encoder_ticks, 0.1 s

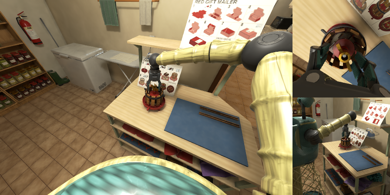R joints 113 3 61 82 119 68 50, 757 191 197, -1 0 -100, 31 -95 0, 76. Torso joints 710. Base. Camera 128 27 712, 68 25 -70, 34 -94 0
3331,2077,2739,2982,3400,2824,2612,76,710,0,0,2048

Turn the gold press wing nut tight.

3344,2097,2750,3058,3385,2815,2578,76,710,0,0,2048
